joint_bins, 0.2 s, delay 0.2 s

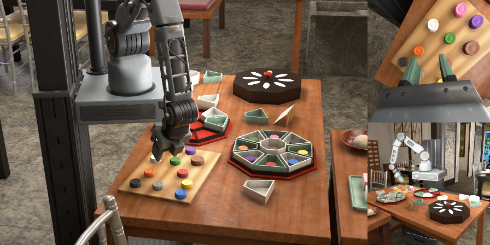R joints 65 43 121 -3 48 -2, 165 -247 98, -26 46 -85, 87 49 0, 45. Torso joints 545. Base. Camera 192 -1629 834, 2 91 -42, 100 -3 -2

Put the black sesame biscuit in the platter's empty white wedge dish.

142 141 115 116 140 124 121 128 128 128 128
